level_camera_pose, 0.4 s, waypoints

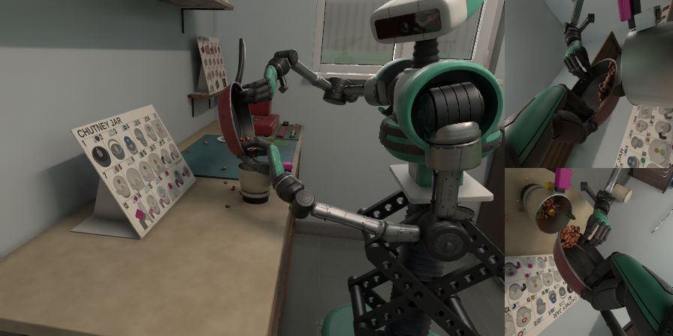R -26 137 1079, -91 33 -24, 37 42 -83, 0, tips 15 40 124, 21 52 126, 4 52 125, -12 55 121, -27 53 108. L -20 268 920, -94 -10 31, -29 73 -62, 0, tips 16 -40 124, 22 -52 126, 3 -52 126, -12 -53 120, -27 -58 109. Base. Camera 1244, 1 32 95, 100 -3 0
R494534520409533476537542417000t500500500i500500500m500500500r500500500l500500500 L495567480406490531471573438000t500500500i500500500m500500500r500500500l500500500 B500500500

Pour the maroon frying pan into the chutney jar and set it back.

R494535519409533476537541417000t504539477i498478489m501492496r500497498 L495566480406489532471573438000t504463478i497518492m501506497r500502499
